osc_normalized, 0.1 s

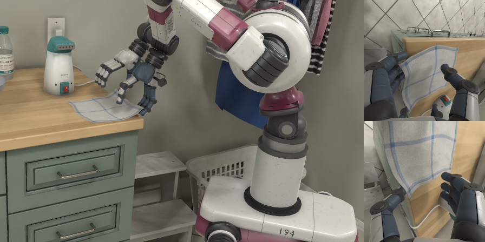R 648 -70 841, 42 43 -80, 57 57 60, 69, tips 0 -44 145, 23 42 147, 0 42 147, -23 42 147. L 538 44 836, 33 33 -88, 62 62 47, 69, tips 0 44 145, 23 -42 146, 0 -43 146, -23 -42 146. Camera 103 1628 1482, 15 -91 -39, -97 -20 10

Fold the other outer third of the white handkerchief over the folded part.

[-0.005, -0.007, -0.006, 0.000, 0.000, 0.000, 0.06, 0.000, 0.000, 0.000, 0.000, 0.000, 0.000, 0.000, 0.000, 0.000, 0.000, 0.000, 0.000, -0.004, -0.006, -0.001, 0.000, 0.000, 0.000, 0.06, 0.000, 0.000, 0.000, 0.000, 0.000, 0.000, 0.000, 0.000, 0.000, 0.000, 0.000, 0.000]
